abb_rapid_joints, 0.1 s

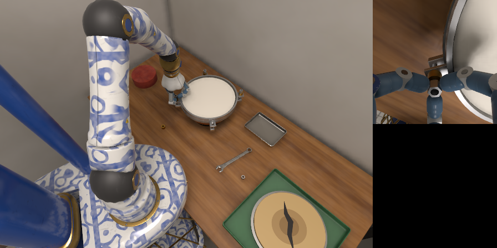R joints -65 37 -10 107 11 38 111, 306 376 890, -1 0 -100, 46 -89 0, 15, tips 0 -16 131, 14 7 132, -13 7 131. Torso joints 567. Base. Camera 191 -252 1642, 13 54 -83, 94 -33 -7
MoveAbsJ [-64.7,36.5,-10.3,107.0,10.6,37.9,110.5], vmax, fine, tool0;
g_MoveTo 14.6;
Set_thumb [0.0,-15.6,131.0];
Set_index [13.7,7.1,131.6];
Set_middle [-13.0,7.2,131.2];
Set_torso [567.1];
Set_base [0.0,0.0,0.0];

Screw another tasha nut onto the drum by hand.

MoveAbsJ [-62.8,36.3,-7.8,107.0,8.1,37.7,105.1], vmax, fine, tool0;
g_MoveTo 14.7;
Set_thumb [0.0,-15.4,130.8];
Set_index [13.0,7.0,131.4];
Set_middle [-13.1,7.2,131.1];
Set_base [0.0,0.1,0.0];
